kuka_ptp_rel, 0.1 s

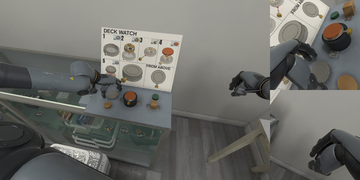R joints 108 84 -114 114 -125 37 -109, 586 -213 181, 22 1 -98, 97 8 22, 8, tips 17 34 123, 25 59 124, 6 59 125, -14 59 121. L joints 40 96 -76 122 57 -18 27, 497 316 32, 0 -1 -100, -86 51 -1, 75, tips 17 -1 124, 28 -93 125, 6 -92 125, -13 -40 66. Torso joints 852. Base. Head 22 50. Camera 122 29 590, 60 24 -77, 37 -93 0

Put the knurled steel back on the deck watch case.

R: PTP_REL {A1 -0.70, A2 -0.44, A3 0.07, A4 -0.09, A5 -1.14, A6 -0.15, A7 1.06}
R: GRIP(8.8)
L: PTP_REL {A1 0.74, A2 -1.36, A3 -2.48, A4 -1.52, A5 -3.63, A6 1.22, A7 2.73}
L: GRIP(75.1)
SET_torso({t1 5.2})
